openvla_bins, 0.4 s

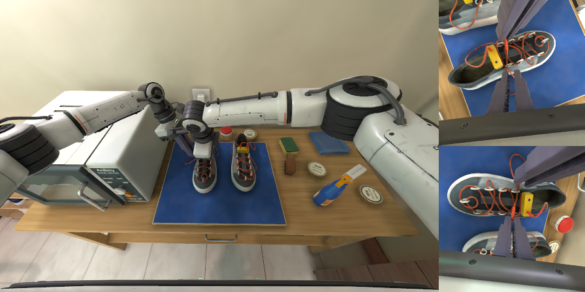R -31 32 605, 10 40 91, 7 -92 39, 5. L -115 23 626, 36 71 61, -25 70 -67, 11. Base. Head 0 49. Camera 608, 0 -66 -75

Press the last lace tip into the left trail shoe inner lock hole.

130 117 115 128 129 127 1 128 128 128 128 128 128 22 128 128 128 128 128
